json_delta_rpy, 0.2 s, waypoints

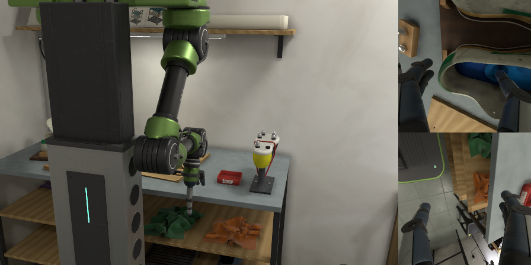R 181 -220 861, 37 0 -93, 93 0 37, 126, tips 0 -75 146, 12 74 147, -12 74 147. L 552 540 872, -22 -4 -97, 96 17 -23, 116, tips 0 67 145, 12 -66 147, -12 -66 146. Base. Camera -1051 -589 1498, 92 27 -29, 28 -96 1

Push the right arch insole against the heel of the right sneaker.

{"right": {"position": {"x": -0.2, "y": -0.1, "z": 0.0}, "rotation": {"roll": 0.0, "pitch": -0.1, "yaw": 0.0}, "thumb": {"thumb_x": 0.0, "thumb_y": 0.1, "thumb_z": 0.0}, "index": {"index_x": 0.0, "index_y": -0.1, "index_z": 0.1}, "middle": {"middle_x": 0.0, "middle_y": -0.1, "middle_z": 0.1}}, "left": {"position": {"x": -10.8, "y": -2.0, "z": -9.7}, "thumb": {"thumb_x": 0.0, "thumb_y": -0.5, "thumb_z": 0.1}, "index": {"index_x": 0.0, "index_y": 0.0, "index_z": 0.3}, "middle": {"middle_x": 0.0, "middle_y": 0.4, "middle_z": 0.0}}, "base": {"forward": 0.0, "left": -0.1, "turn_left": 0.0}}
